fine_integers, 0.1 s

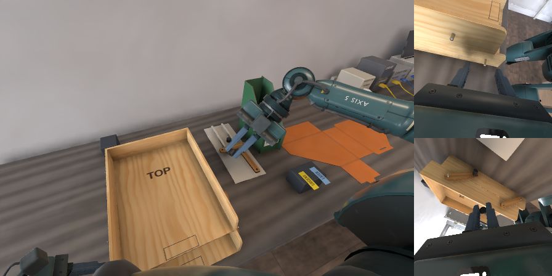R 393 -231 150, 4 67 -74, -75 -47 -46, 15. L 264 114 35, -1 -75 -66, -100 0 1, 56. Base. Head -23 42. Camera 106 -33 498, 68 -30 -67, -40 -92 0
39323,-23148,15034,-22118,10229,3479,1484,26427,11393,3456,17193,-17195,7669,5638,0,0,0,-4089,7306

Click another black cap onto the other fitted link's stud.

36669,-23620,15580,-20659,13027,6501,37,26337,10961,3093,17196,-17200,7637,5637,-22,-1,-3,-4089,7306
